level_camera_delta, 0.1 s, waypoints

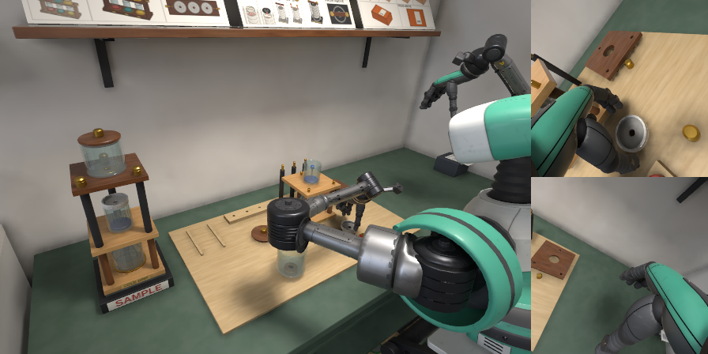R 573 246 974, 1 100 0, -37 0 93, 96, tips 15 -12 123, 21 106 124, 4 106 125, -13 107 122, -28 104 102. L 313 607 858, 0 100 0, 12 0 -99, 74, tips 15 -2 124, 24 -91 125, 6 -91 125, -10 -40 66, -22 -39 59. Base. Camera 660, 1 46 89, 100 -2 0

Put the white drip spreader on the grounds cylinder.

R500500500500499500500t500500500 L500512500500500500499t500500500i500501500m500499500l500500500 B500500500
